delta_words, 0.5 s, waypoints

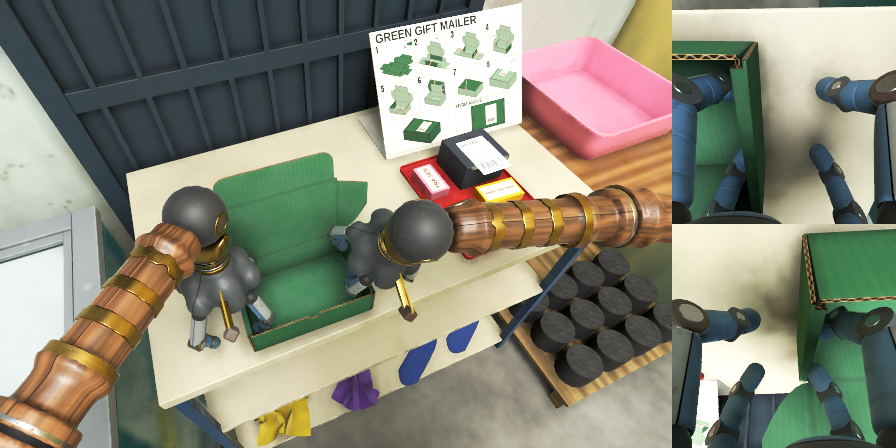R 56 650 433, -18 88 45, -86 -36 35, 73, tips 0 -45 179, 40 6 177, 3 48 179, -44 0 179. L -198 687 330, -4 100 -1, -39 -3 -92, 90, tips 0 55 179, 54 -2 179, 1 -55 179, -55 0 179. Base. Camera 1530, 0 78 62, 100 0 0

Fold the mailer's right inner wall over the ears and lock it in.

R right 8 down 12 away 8 tipnear 3 cw 1 tipright 2 close 14t500500500i496482500m495494498r500500500 L left 4 down 13 near 3 tipnear 1 ccw 1 tipleft 2 close 15t500500500i495496501m499514498r500500500 B500500500
